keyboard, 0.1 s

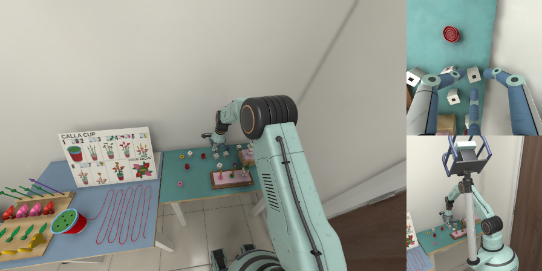R 76 673 554, -11 99 9, 34 -5 94, 41, tips 0 -28 147, 25 14 147, -25 14 147. Base. Camera 1523, 0 72 69, 100 0 0

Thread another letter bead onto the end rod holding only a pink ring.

> f8 x1
